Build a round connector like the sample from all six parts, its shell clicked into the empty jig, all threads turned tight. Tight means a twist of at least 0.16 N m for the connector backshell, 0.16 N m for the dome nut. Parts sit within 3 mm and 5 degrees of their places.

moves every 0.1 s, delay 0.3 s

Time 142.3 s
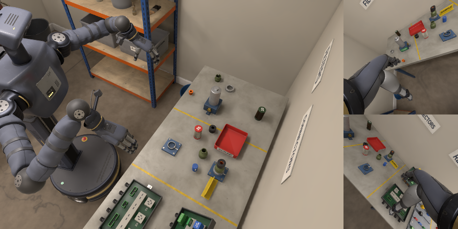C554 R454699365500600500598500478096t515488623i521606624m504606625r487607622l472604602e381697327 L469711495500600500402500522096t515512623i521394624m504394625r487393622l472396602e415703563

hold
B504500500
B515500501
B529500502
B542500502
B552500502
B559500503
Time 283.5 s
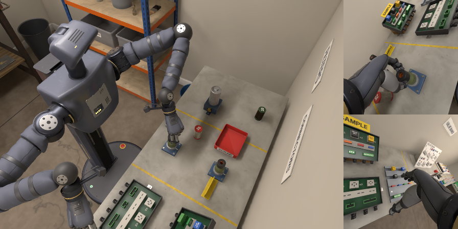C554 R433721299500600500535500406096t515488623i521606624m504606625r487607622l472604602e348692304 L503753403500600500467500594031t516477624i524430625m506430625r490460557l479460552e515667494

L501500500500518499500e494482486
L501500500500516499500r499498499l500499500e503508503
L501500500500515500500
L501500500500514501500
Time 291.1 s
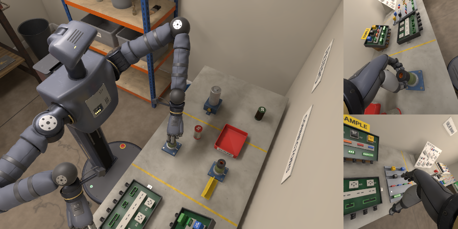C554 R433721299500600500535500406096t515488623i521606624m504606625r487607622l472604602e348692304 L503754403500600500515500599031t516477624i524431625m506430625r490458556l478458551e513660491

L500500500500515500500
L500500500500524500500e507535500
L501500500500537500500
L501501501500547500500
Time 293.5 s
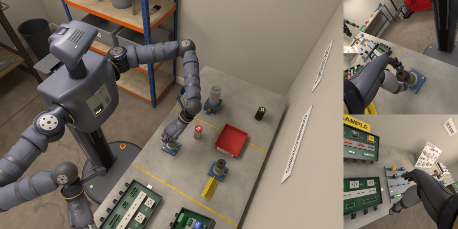C554 R433721299500600500535500406096t515488623i521606624m504606625r487607622l472604602e348693304 L503754403500600501579499561044t515483625i524424625m506424625r490460562l479460557e520685490

L500500499500477501500
L500500500500478500500
L500500501500478500500e494476493
L499499501500477500500e498495500
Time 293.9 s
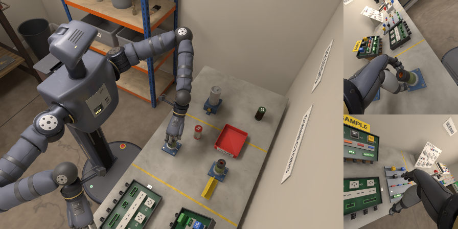C554 R433721299500600500535500406096t515488623i521606624m504606625r487607622l472604602e348692304 L503754403501600500533500595043t515483625i524424625m506424625r490460565l478461559e516674498

L499500500501476500500e504518508
L501500500500475500500e506530510
L502500500499475500500e506531508
L501500500500470500500e507531500
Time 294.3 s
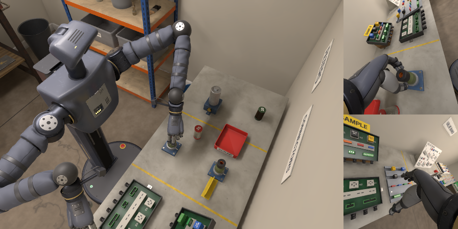C554 R433721299500600500535500406096t515488623i521606624m504606625r487607622l472604602e348692304 L503754403500600500501500600043t515482625i524424625m506424625r490460566l479461560e515666496

L500500499500460500500
L500500499500451500500
L500499499500447500500e509507451
L500500499500445499500
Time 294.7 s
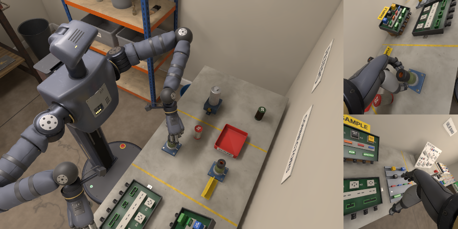C554 R434721299500600500535500406096t515488623i521606624m504606625r487607622l472604602e348692304 L503754403500600501463499593043t515482625i524424625m506424625r490460566l479461560e517679499

L499500499501444499500e504506438
L499500500501444500500e499505441
L499500500501444500500e493489444
L499501500501450500500e489475452
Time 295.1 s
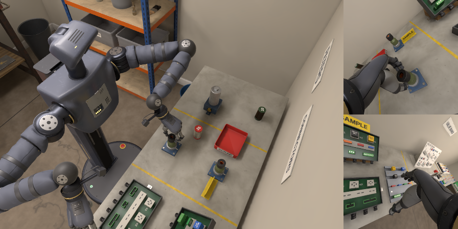C554 R433721299500600500535500406096t515488623i521606624m504606625r487607622l472604602e348692304 L503754403500600499409500542043t515482625i524424625m506424625r490460566l479461560e521684481

L499500500501465500500e489474467
L499499500501480500500t500494500i500505500m500505500e492484481
L500500501501490500500
Lt500494500i500505500m500505500
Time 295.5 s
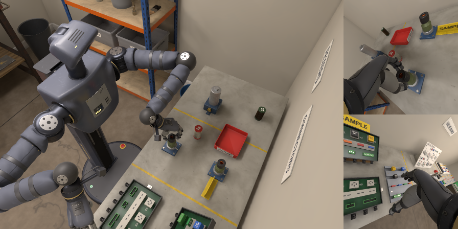C554 R433721299500600500535500406096t515488623i521606624m504606625r487607622l472604602e348692304 L503754403500600499406500465043t515482625i524424625m506424625r490460566l479461560e519681459

L500500501500499501500t500499500i499505500m500505500
Lt500496499i499501500m500501500
Lt501488497i499504499m500504498r500500499l500500498
Lt501479495i499508498m500508497r500500497
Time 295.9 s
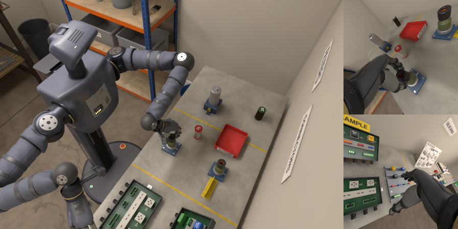C554 R433721299500600500535500406096t515488623i521606624m504606625r487607622l472604602e348692304 L503754403500600500415500447035t515479625i524429625m506428625r490460566l479461560e517677454

Lt502477493i499511497m500510496l501500497
Lt501478494m500511497r500500497
L501500501r500500497l501499497
hold
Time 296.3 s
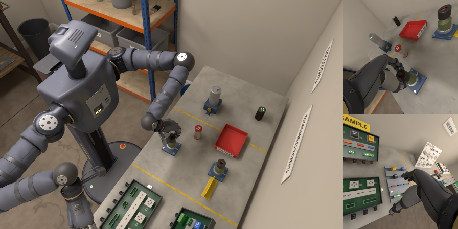C554 R433721299500600500535500406096t515488623i521606624m504606625r487607622l472604602e348692304 L503754403500600500415500447032t516477624i524429625m506429625r490460564l478461558e517677454

L500500501t501478494r500500497l500500498
Lr500500497l500500498
hold
L500500501500501500500r500499497l500499498
L500500501500519500500e501493509
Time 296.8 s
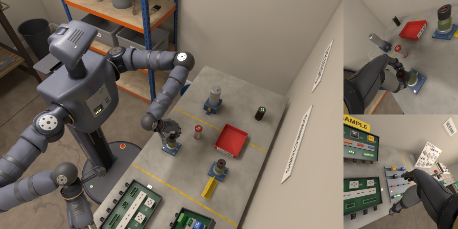C554 R433721299500600500535500406096t515488623i521606624m504606625r487607622l472604602e348692304 L503754403500600500415500447031t516476624i524430625m507430625r490460560l479460555e517677454

L501500501500542500500
L501500501500555500500r499499499l500499499e504486537
L501500502500557500500t500480495i499509498m499509497
L501500501500558500500t500478494i498510498m499510497r499499499l500499499e502491555
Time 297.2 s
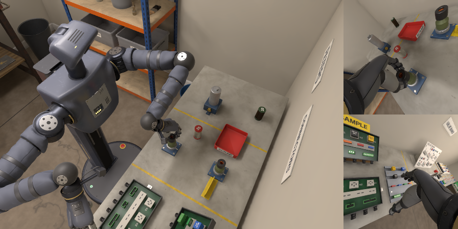C554 R433722299500600500535500406096t515488623i521606624m504606625r487607622l472604602e348692304 L503754403500600500410500456031t516476624i524430625m507430625r491459557l479459552e517676455

L501500501499558500500r500498499
L501500501499557500500e495496559
L501501501500556500500
L501500501500547500500e491488531
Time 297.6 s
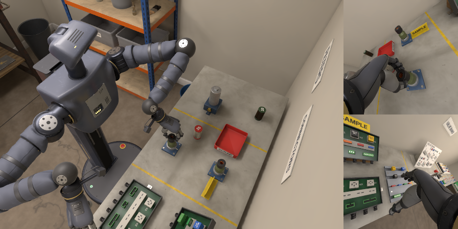C554 R433721299500600500535500406096t515488623i521606624m504606625r487607622l472604602e348692304 L503754403500600501407499536031t516477624i524430625m506430625r490458556l478458551e519671474

L501500501499536501500
L501501500500529501500
L500501500500527501500e489466484
L500501501500524501500e488465478
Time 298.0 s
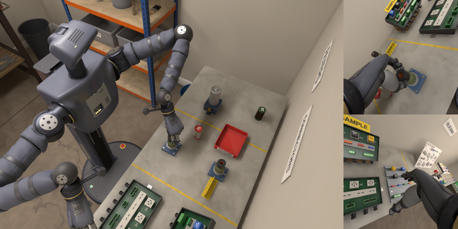C554 R433721299500600500535500406096t515488623i521606624m504606625r487607622l472604602e348692304 L503754403501600501460499592031t516476624i524429625m506430625r490457556l478458551e516668493

L502500500500519500500e495485489
L502500499500515499500
L501500500499515500500t499479494i499511497m500511496
L501501500500515500500
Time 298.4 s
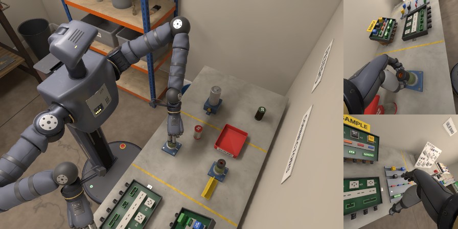C554 R433721299500600500535500406096t515488623i521606624m504606625r487607622l472604602e348692304 L503754403500600501499499600031t515476624i523429625m505429625r490457556l478458551e512656489

L501501500500515500500e509536517
L500500500500515500500e507534514
L500500500500514500500e506531510
L501500500500519500500e506532504
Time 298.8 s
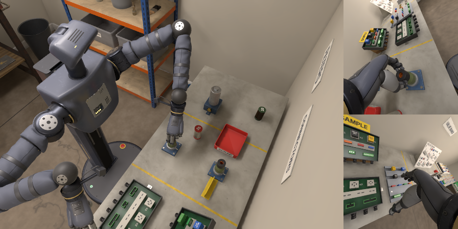C554 R434721299500600500535500406096t515488623i521606624m504606625r487607622l472604602e348692304 L503754403500600500521500598031t516476624i524430625m505430625r490457556l478458551e514664494

L501501500500532500500
L501501500500544500500
L501501500500552500500
L500501500500556500500
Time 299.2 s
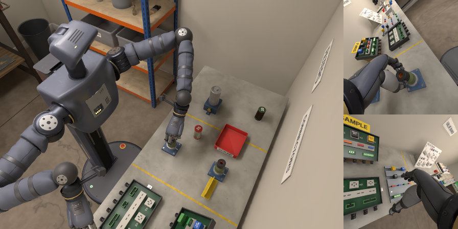C554 R433721299500600500535500406096t515488623i521606624m504606625r487607622l472604602e348693304 L503754403500600500543500590031t515476624i524430625m505430625r490457556l478458551e517678498

L500500500500558500500e506509448
L500500500501558500500
L499501500501551500500e499498453
L499500500500543500500
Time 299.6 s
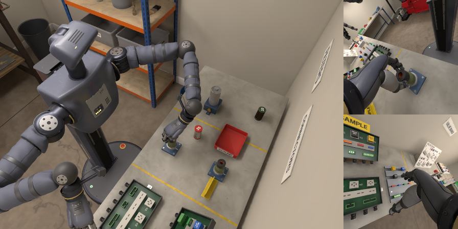C554 R433721299500600500535500406096t515488623i521606624m504606625r487607622l472604602e348693304 L503754403500600499592500539031t515476624i524430625m505430625r490457556l478458551e521689486

L500500501500535499500t495478494m501509497e496493471
L500500501500528499500
L500500501501517499500t491478494
L500500501501507500500
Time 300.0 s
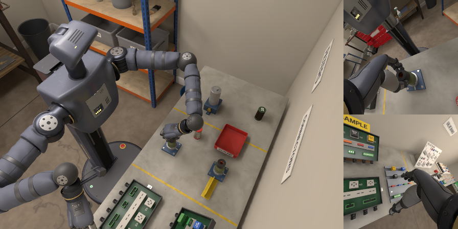C554 R433722299500600500535500406096t515488623i521606624m504606625r487607622l472604602e348692304 L503754403499600499594500467030t519476624i523430625m505431625r490457556l478458551e521689467

Lt489479493m501507497
hold
L500500501500500500500
Lt488479494i500511498
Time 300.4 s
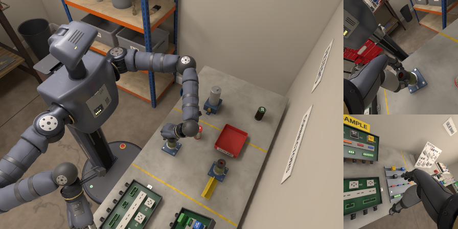C554 R433721299500600500535500406096t515488623i521606624m504606625r487607622l472604602e348693304 L503754403500600500583500444030t520476625i523430625m505432625r490457556l478458551e520688461

hold
hold
hold
L500499501t493485496i499507498m501505498
Lt498496499i500502499m500502499
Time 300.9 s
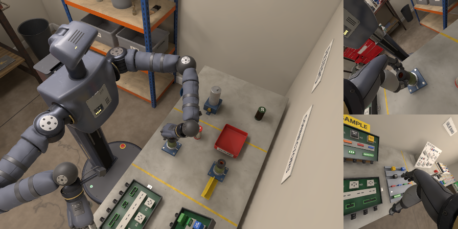C554 R433721299500600500535500406096t515488623i521606624m504606625r487607622l472604602e348693304 L503754403500600500583500445030t519476625i524430625m505432624r490457556l478458551e520688461

L500498501t500501500i500499500m500499500
Lt500502500i500498500m500498500
L500498500t500503500i500496500m500497500
Lt499504500i500495500m500496500
Lt498505500m501495500r500501502l500501501
Lt497503499i499497500r500502506l501502505
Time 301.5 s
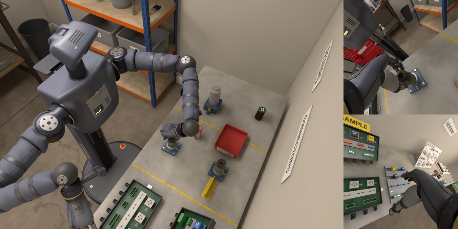C554 R433721299500600500535500406096t515488623i521606624m504606625r487607622l472604602e348693304 L503754403500600500583500444035t519479625i524428625m505429625r490457556l478458551e520688461

Li499499500r500502504l500502504
Lt498500500m501499501r500502507l501502506
L500497501t499508500i500492500m501492500
L500491500t499513500i500487500m501487500r500501505l501500504
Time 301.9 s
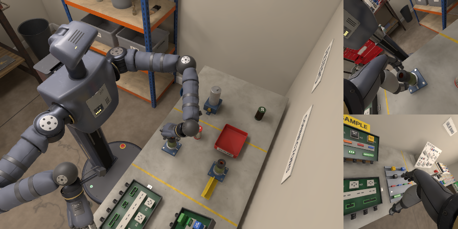C554 R433721299500600500535500406096t515488623i521606624m504606625r487607622l472604602e348693304 L503753403500600500583500444044t517483624i524424625m505424625r490458559l478460554e520688461

L500484500500498500500l500500502
L499477501500494500500
L499475502500485500500t500502500e501487515
L500476504500473500500e501485526
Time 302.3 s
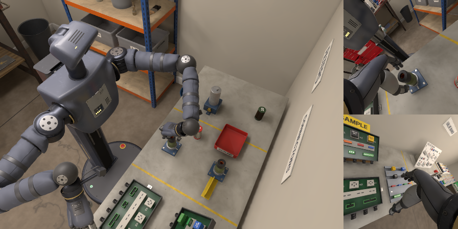C554 R433721299500600500535500406096t515488623i521606624m504606625r487607622l472604602e348693304 L503751403500600500583500444062t515492624i524414625m506415625r490460565l479461559e520687461

L500479508500464500500e502489537
L500481512500459500500e500490548
L500483514500457500500e497491553
L499487516500455500500e493492556
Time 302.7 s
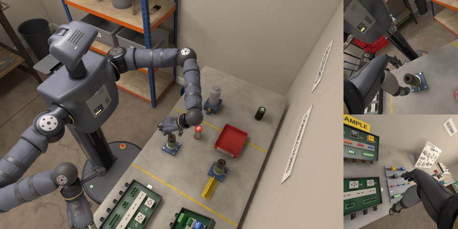C554 R433722299500600500535500406096t515488623i521606624m504606625r487607622l472604602e348693304 L503741404500600500595500470070t515496624i524411625m507411625r490460566l479461559e520682467

L499489516500455500500e489493557
L499491516500455500500e485493555
L499492516500456500500e482495552
L499493516499457500500e479495548
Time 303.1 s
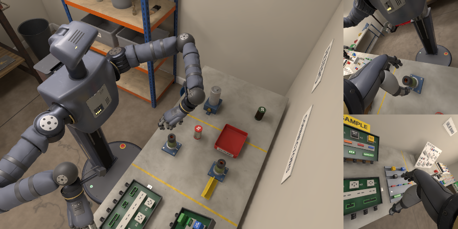C554 R434721299500600500535500406096t515488623i521606624m504606625r487607622l472604602e348693304 L503734410501600500594499534070t515496624i524411625m507411625r490460566l479461559e519678489

L499495514499462500500e480497540
L499496512500469501500e483497530
L502497508500475501500e487497520
L508498503500481500500
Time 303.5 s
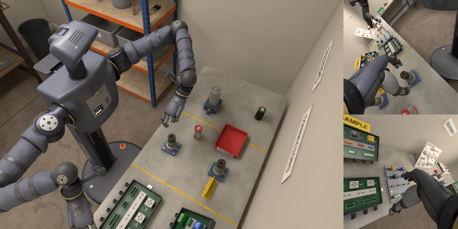C554 R433721299500600500535500406096t515488623i521606624m504606625r487607622l472604602e348693304 L502731417501600500555500583070t515496624i524411625m507411625r490460566l479461559e512675511

L512499502500481500500
L511498506501474500500
L508496512501466500500
L505495516500460500500e484496518
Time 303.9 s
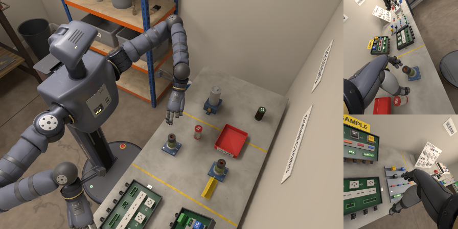C554 R433721299500600500535500406096t515488623i521606624m504606625r487607622l472604602e348693304 L504730420500600500524500597070t515496624i524411625m507411625r490460566l479461559e506674521

L501494519500458500500
L494494521500461500500
L491495519500470500500
L493497512500483500500
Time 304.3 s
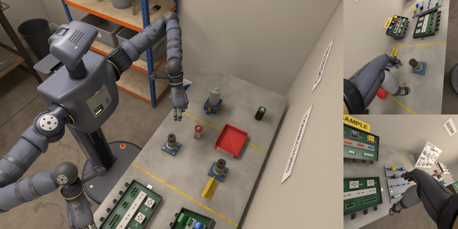C554 R433721299500600500535500406096t515488623i521606624m504606625r487607622l472604602e348693304 L507729425500600500473500596070t515496624i524411625m507411625r490460566l479461559e501674527

L497499505501493500500
hold
hold
hold
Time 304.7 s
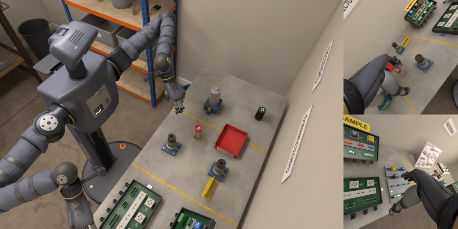C554 R433721299500600500535500406096t515488623i521606624m504606625r487607622l472604602e348693304 L504727432500600500440500580070t515496624i524411625m507411625r490460566l479461559e497675532

hold
hold
hold
hold
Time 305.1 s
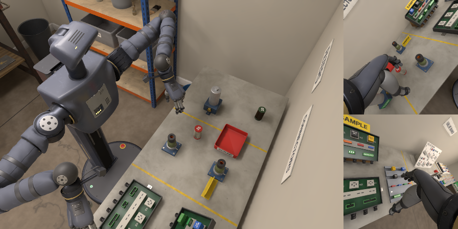C554 R433721299500600500535500406096t515488623i521606624m504606625r487607622l472604602e348693304 L505727431500600501440500580070t515496624i524411625m507411625r490460566l479461559e497674532

hold
hold
hold
hold
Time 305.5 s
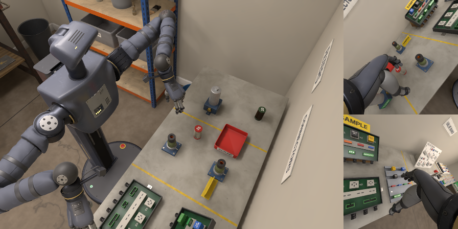C554 R433721299500600500535500406096t515488623i521606624m504606625r487607622l472604602e348693304 L505727431500600501440499580070t515496624i524411625m507411625r490460566l479461559e497674532

hold
hold
hold
hold
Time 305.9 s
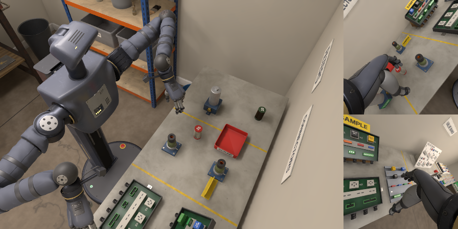C554 R433721299500600500535500406096t515488623i521606624m504606625r487607622l472604602e348693304 L505727431500600501440499580070t515496624i524411625m507411625r490460566l479461559e497674532

done
